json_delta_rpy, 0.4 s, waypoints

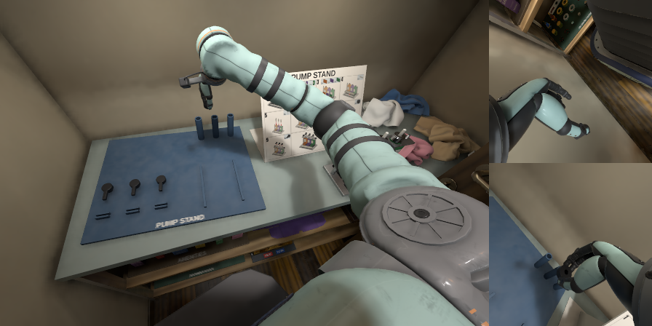R 590 -227 1048, 1 0 -100, 98 -19 1, 19, tips 13 23 104, 20 56 105, 5 54 105. L 24 326 526, -48 23 -85, -86 5 50, 39, tips 13 -4 104, 12 -75 105, 6 -36 62. Base. Head -31 46. Camera 111 -42 1390, 52 -36 -78, -52 -85 5

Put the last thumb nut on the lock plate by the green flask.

{"right": {"position": {"x": -83.5, "y": -130.0, "z": 1.5}, "rotation": {"roll": 0.1, "pitch": 0.7, "yaw": -8.0}, "grip": 0.06, "thumb": {"thumb_x": 1.0, "thumb_y": 14.7, "thumb_z": -4.1}, "index": {"index_x": -1.0, "index_y": -6.2, "index_z": -1.5}, "middle": {"middle_x": -0.2, "middle_y": -7.9, "middle_z": -2.9}}, "left": {"position": {"x": 0.1, "y": -0.2, "z": 0.0}, "grip": 0.49, "index": {"index_x": 0.0, "index_y": -0.1, "index_z": 0.0}, "middle": {"middle_x": 0.0, "middle_y": 0.0, "middle_z": 0.1}}}
